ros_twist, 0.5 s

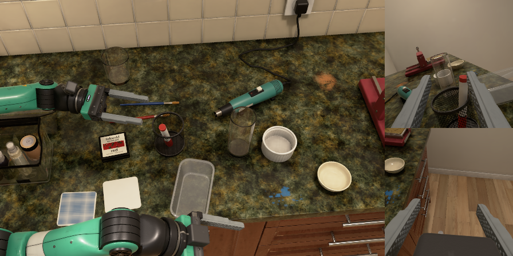R 535 -200 1111, 84 0 -54, 0 -100 0, 80. L 351 177 1070, 96 -29 2, -29 -94 -19, 50. Base. Camera 422 -465 1896, 5 57 -82, 100 -9 0

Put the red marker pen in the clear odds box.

right_twist: {linear: {x: 0.000, y: 0.000, z: 0.000}, angular: {x: 0.00, y: 0.00, z: 0.00}}
right_gripper: {position: 0.080}
left_twist: {linear: {x: -0.007, y: -0.007, z: -0.004}, angular: {x: 0.04, y: 0.00, z: -0.03}}
left_gripper: {position: 0.050}
cmd_vel: {linear: {x: 0.000, y: 0.000}, angular: {z: 0.000}}
